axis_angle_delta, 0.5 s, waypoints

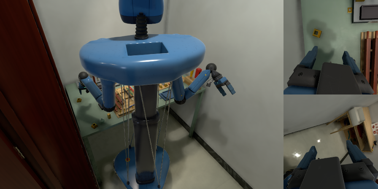R -3 -636 1091, -61 -47 -64, -71 -3 70, 94. L 398 455 936, 33 13 -93, 15 -98 -8, 79. Base. Camera -889 134 1851, 78 -11 -61, -15 -99 -1

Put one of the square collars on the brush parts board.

right position: 0.0 0.0 0.0
left position: 4.3 9.0 -4.0; rotation: -0.43 0.38 -0.82 11.0
base: 0.0 0.0 0.0
